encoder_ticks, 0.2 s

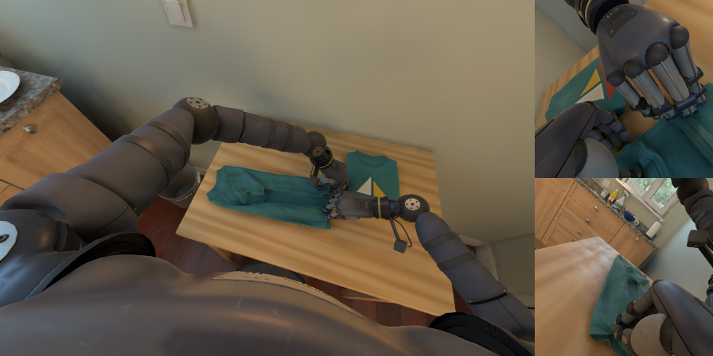R joints 5 45 -30 102 102 -60 -82, 364 -135 806, 0 41 -91, 0 91 41, 0, tips 15 44 124, 22 50 125, 4 51 127, -12 47 122, -28 49 109. L joints 71 4 -109 71 96 -34 -30, 472 -127 796, 0 4 -100, 0 100 4, 34, tips 15 -22 125, 21 -70 126, 4 -72 126, -12 -72 122, -28 -73 109. Torso joints 738. Camera 114 14 1432, 48 11 -87, 22 -98 0
2102,2556,1704,3204,3204,1362,1117,0,15,44,124,22,50,125,4,51,127,-12,47,122,-28,49,109,2861,2096,813,2852,3137,1663,1710,34,15,-22,125,21,-70,126,4,-72,126,-12,-72,122,-28,-73,109,738

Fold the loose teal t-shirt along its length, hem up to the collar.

2103,2556,1704,3203,3204,1361,1117,0,21,83,100,18,26,113,5,35,118,-12,48,122,-28,49,109,2860,2101,812,2853,3137,1659,1707,25,15,-27,125,21,-64,126,4,-66,126,-12,-67,122,-28,-68,109,738
